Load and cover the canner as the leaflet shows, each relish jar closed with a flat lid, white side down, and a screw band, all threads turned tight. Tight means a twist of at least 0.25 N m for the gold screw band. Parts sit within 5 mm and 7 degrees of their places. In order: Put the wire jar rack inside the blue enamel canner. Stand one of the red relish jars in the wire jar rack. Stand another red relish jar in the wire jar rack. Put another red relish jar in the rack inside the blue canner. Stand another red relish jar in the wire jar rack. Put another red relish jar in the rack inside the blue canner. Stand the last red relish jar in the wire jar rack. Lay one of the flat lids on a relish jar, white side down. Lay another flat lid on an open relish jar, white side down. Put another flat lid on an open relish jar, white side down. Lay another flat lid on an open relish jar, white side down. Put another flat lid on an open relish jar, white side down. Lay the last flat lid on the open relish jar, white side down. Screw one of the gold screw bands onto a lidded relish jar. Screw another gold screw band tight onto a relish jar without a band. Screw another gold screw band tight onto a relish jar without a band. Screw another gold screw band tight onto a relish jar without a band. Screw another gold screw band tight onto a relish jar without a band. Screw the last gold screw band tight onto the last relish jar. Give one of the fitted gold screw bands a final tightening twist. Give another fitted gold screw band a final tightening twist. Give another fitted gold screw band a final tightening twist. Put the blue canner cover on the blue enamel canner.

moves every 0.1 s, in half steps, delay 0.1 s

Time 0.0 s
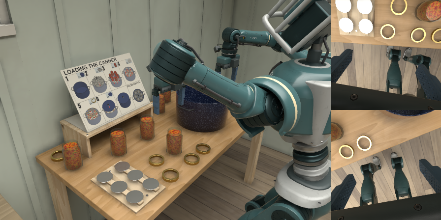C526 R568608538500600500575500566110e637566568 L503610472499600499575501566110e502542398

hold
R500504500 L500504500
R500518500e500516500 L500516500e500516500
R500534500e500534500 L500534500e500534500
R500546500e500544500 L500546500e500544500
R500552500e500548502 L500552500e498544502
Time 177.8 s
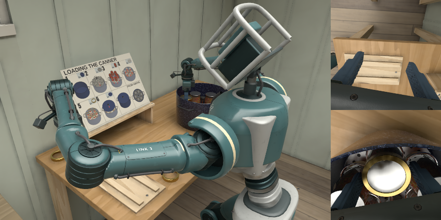C526 R530660605500600500513500599079e593591567 L422630432500600500434500575074e456590367

hold
hold
R500478500
R500458500500496500500
R500458498500480500500
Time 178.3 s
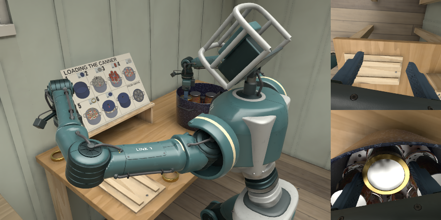C526 R530657605500600500515500599079e593590567 L422630432500600500434500575074e456590367

R500474500500460500500
R500488502500430500500
R500496500500404500479
R500502498500394500500
R498502500500392500500e498500500
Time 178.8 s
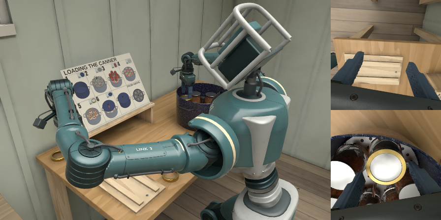C526 R530652605500600500445500584067e594590567 L422630431500600500434500575074e456590367

R500500502500392500500
R498498500500390500500
R500502500500390500500
R500502500500392500500
R500500500500390500500
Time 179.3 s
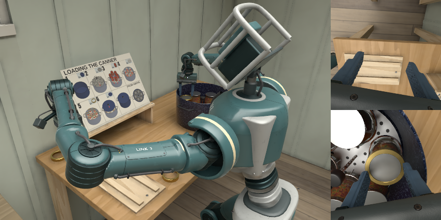C526 R530652605500600500400500496058e594591567 L422630432500600500434500575074e456590367

R500500500500390500500
R500500500500392500500e498502502
R500500500500392500500
R498500500500392500500
R500500502498392500500
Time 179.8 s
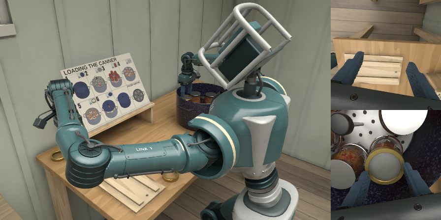C526 R529652605500600500454500411058e595593567 L422630431500600500434500575074e456590367

R500500502498392500500
R500500500500400500500e500500500
R500500500500436500500
hold
R500500500500498500500
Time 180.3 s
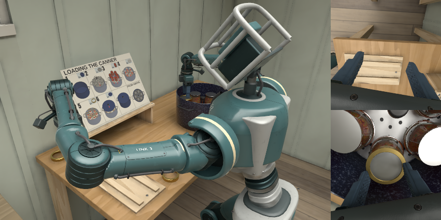C526 R529652605500600500521500402058e594593567 L422630431500600500434500575074e456590367

hold
R500502500
R504514498
R506528499500502500500
R506532499500516500500
R502530496500534500500
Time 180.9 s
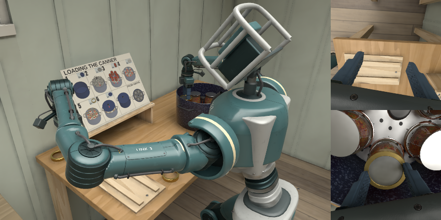C526 R530655605499600500516500401057e595595568 L422630431500600500434500575074e456590367

R503538494500558498500
R503544494498582498500
R505548494498596498500e500504500
R505550492498604498500
R503550492496608496500
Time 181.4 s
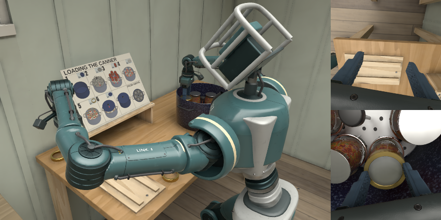C526 R530655604498600502442500418057e596593567 L422630431500600501434499575074e456590367

R505550494496606496500
R504550496496602498500
R504548496496600498500
R502548496496600498500
R502548496496598498500e496504500
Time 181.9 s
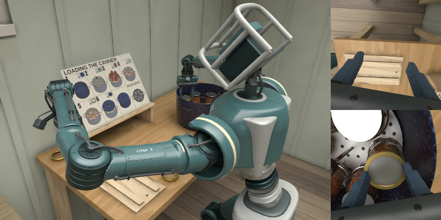C526 R530656604499600501400499501057e595593567 L422630431500600501434499575074e456590367

R502548496496598500500
R502548496496598500500
R502548498496598500500
R502548498498598500500
R502546498498598500500
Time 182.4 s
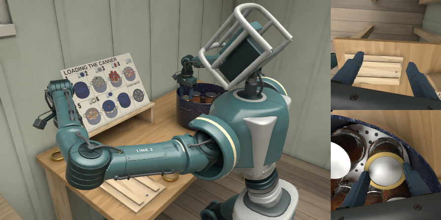C526 R529656604499600501435499576057e594592567 L422630431500600501434499575074e456590367

R502546498498596500500
R504546500498598498500e498502500
R506546503498594498500
R506546503498558498500
hold
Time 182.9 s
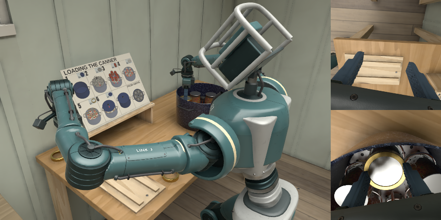C526 R529656604498600500517500599057e593590567 L422630431500600501434499575074e456590367

hold
R498506504500500500500
hold
R498506504
hold
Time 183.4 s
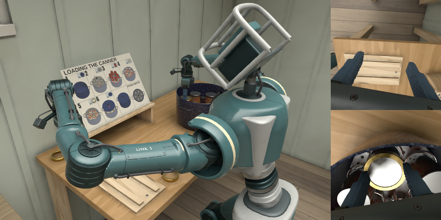C526 R528656605498600500517500598058e593589567 L422630432500600500434500575074e456590367

hold
R502486500
R502462498498500500500
R499438492500494500500
R500428480500486500532
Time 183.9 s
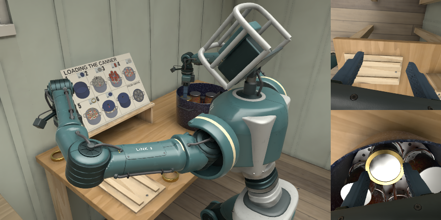C526 R529648604498600500516500599058e594587566 L422630432500600500434500575074e456590367

R501446452500470500500
R502470422500452500500
R503488396500434498500
R503496378498424498500
R503502372498420500500e524494497
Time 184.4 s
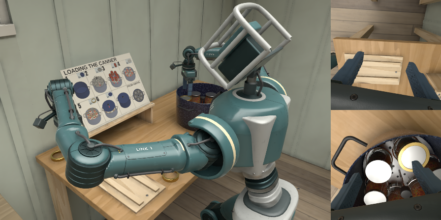C526 R529640581499600500466500594090e603583565 L422630431500600500434500575074e456590367

R503506372498420500500e517490496
R503518374498420498500
R504534380498424498500
R504554384498428500500
R504568388498430500500
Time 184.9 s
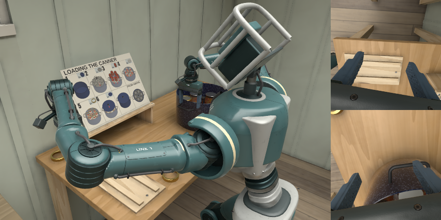C526 R530647547500600500412500547090e602583565 L422630431500600500434500575074e456590367

R503572392498432500500
R503574394498432500500e436510501
R503576394500434500500e420510498
R505574396500436500500e410518493
R504570402498438500500e405526486
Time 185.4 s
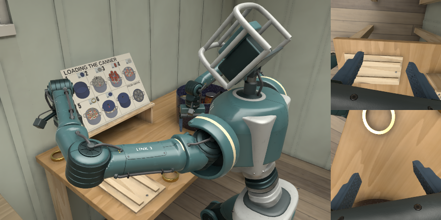C526 R531667518501600501401501484090e583587565 L422630431500600500434500575074e456590367

R503564410498442500500e406530480
R503550428498456502500e424528478
R503532452500472502500
R500516478500486500500
hold
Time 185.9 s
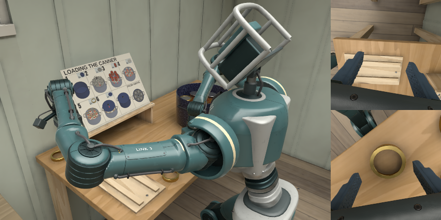C526 R531679501500600501414501450090e564592560 L422630431500600500434500575074e456590367

hold
hold
R498512500
R496526500
R498538502
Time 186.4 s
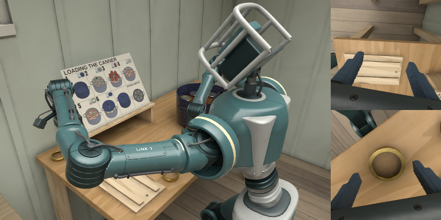C526 R531682501501600500414501450090e563595560 L422630431500600500434500575074e456590367

R500544502
R500538500
R500524500
R500512500
hold
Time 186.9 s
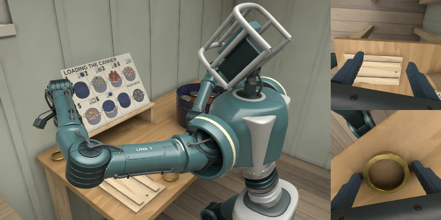C526 R531690501501600500413501450090e562601560 L422630431500600500434500575074e456590367

hold
R500500500500498500472
hold
hold
hold
hold
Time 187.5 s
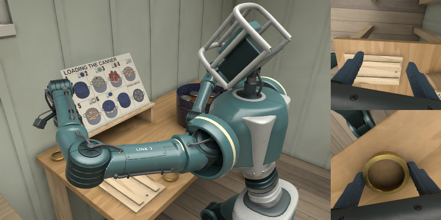C526 R530690501501600500414501449073e562601560 L422630431500600500434500575074e456590367

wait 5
R500500498
hold
hold
hold
R502482504500498502500
R501460510498494502500e523466508
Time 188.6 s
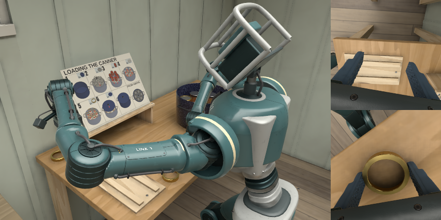C526 R531690501500600500414501449072e561601560 L422630431500600500434500575074e456590367

R503436530498482500500e545444513
R507420551500466500500
R509416567500456500500
R510414579500448500500
R509414583500444498500
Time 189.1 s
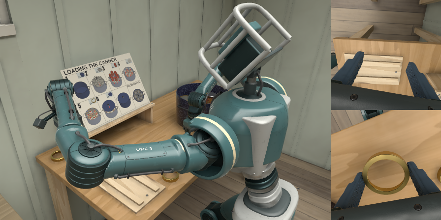C526 R533667516499600499436499423072e584585565 L422630431500600500434500575074e456590367

R509414585502444498500
R509416585502444500500
R509418587500442500500
R510424594500438498500
R510436600500436498500e547500495
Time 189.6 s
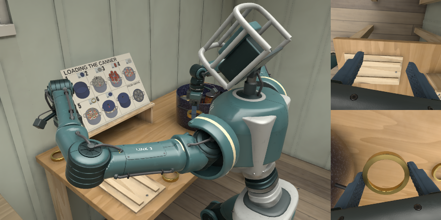C526 R536644540499600499486499401072e607584564 L422630431500600500434500575074e456590367

R511460610502430498500
R514482618502422500500
R513496622500420500500
R513500624502420500500
R511502622502420500500
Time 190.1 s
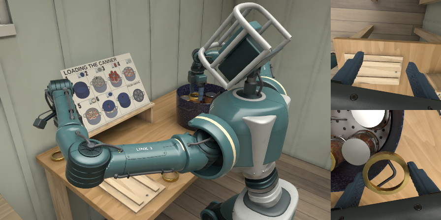C526 R540638572500600499555499417072e615588564 L422630431500600500434500575074e456590367

R511502622502420498500e488502503
R513502624502418498500e476496503
R511502622502420500500
R511504622502420500500
R510506618502422500500
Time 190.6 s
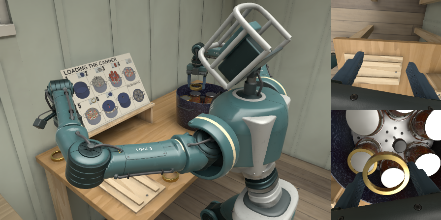C526 R544638606500600498598500478072e607589566 L422630431500600500434500575074e456590367

R508516597504436500500
R504526573504452498500
R501536544502470498500
R500540522502484500500
R499526508
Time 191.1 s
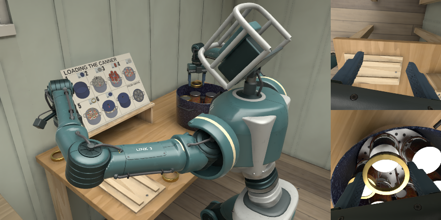C526 R546644623500600499599500516072e596592567 L421630432500600500434500575074e456590367

hold
hold
hold
R498516500
R496530500
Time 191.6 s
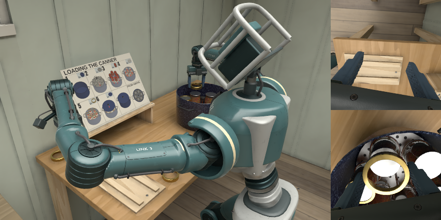C526 R545648623500600500598500518072e596594567 L422630431500600500434500575074e456590367

R498536500
R498536500
R500528500
R500522500
R500518500
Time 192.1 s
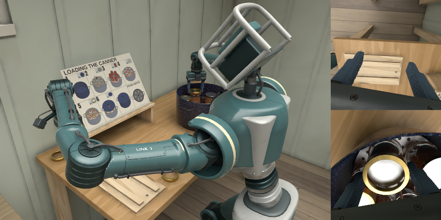C526 R545656623500600500598500518072e596597568 L422630431500600500434500575074e456590367

R500516500
hold
R502504500
hold
hold
R500508500500522498500
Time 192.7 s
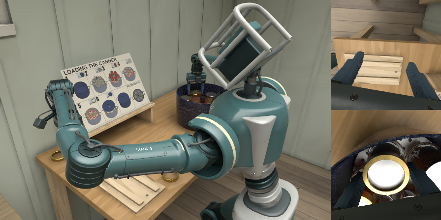C526 R545658623499600500598501518072e596598568 L422630431500600500434500575074e456590367

R502510500500550498500
R502512500500576498500e494494501
R502512498500596498500
R502512498500604498500
R502512498498600498500
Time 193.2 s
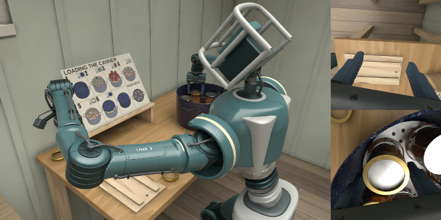C526 R545658623499600500589501455072e596597568 L422630431500600500434500575074e456590367

R502512498498598498500
R502512498498598498500
R500512498498598498500
R500512498498598500500
R500512498498600500500e496492500
